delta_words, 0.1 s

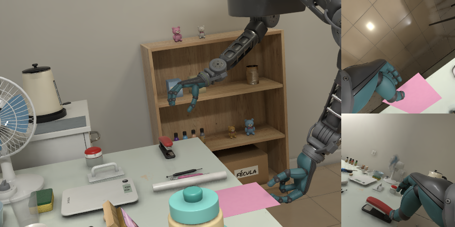R -5 410 1556, -40 81 -42, -84 -51 -19, 55, tips 15 12 124, 21 82 125, 4 82 125, -13 82 122. L 227 554 1068, -98 17 -13, -17 -99 -2, 27, tips 15 -26 124, 23 -68 125, 6 -68 125, -10 -40 66. Base. Camera 583, -3 27 96, 99 11 0

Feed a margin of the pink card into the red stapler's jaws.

R right 0 open 1t500500500i500500499m500500500r500500500 L left 21 down 3 tipaway 0 close 7t500496500i500503500m500503499r500500500 B500500500
